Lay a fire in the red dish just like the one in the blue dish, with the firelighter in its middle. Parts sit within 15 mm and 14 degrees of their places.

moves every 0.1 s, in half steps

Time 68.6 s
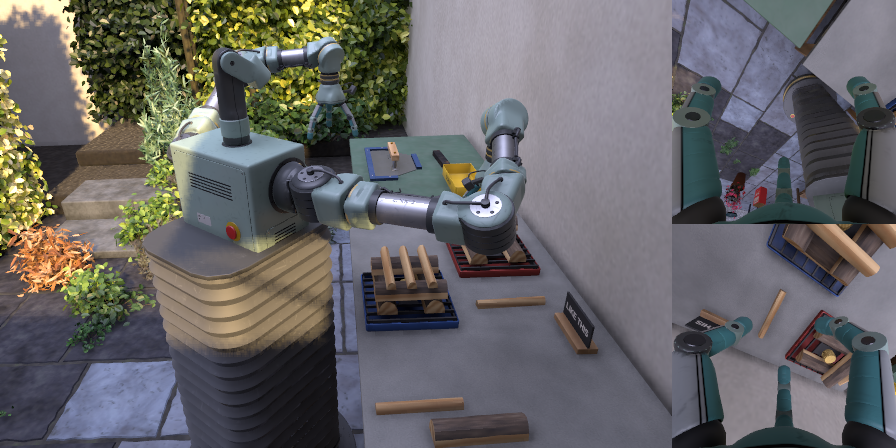C527 R587634505500600500497500600079t500452646i541524647m459524647e563603445 L495617644500600500591500459142t500582647i571459647m429459647e424566643

R447562325e375532355
R447572325
R447574325498498500500
R447576325
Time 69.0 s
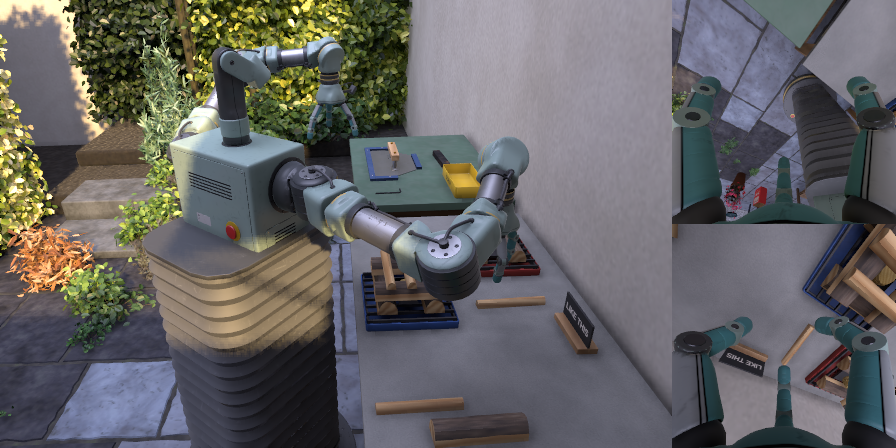C527 R579646476500600501496499600079t500452646i541524647m459524647e540609421 L494617644500600500591500459142t500582647i571459647m429459647e424566643

R447578327e346528419
R449578327e347530435
R449578327500498500500e352530450
R450576329e365526466
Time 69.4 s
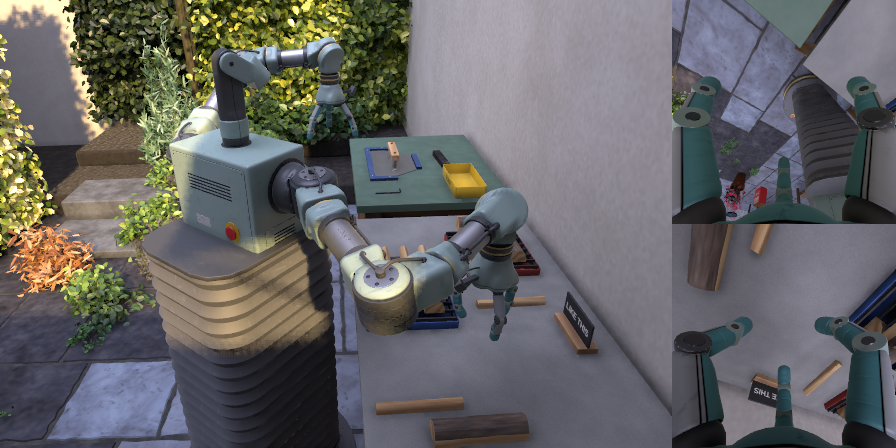C527 R571659447500600501495499600079t500452646i541524647m459524647e513614408 L494617644500600500591500459142t500582647i571459647m429459647e424566642

R450576337e380520477
R455572353e405520487
R463560376e429518493
R469548402498498500500e450518498
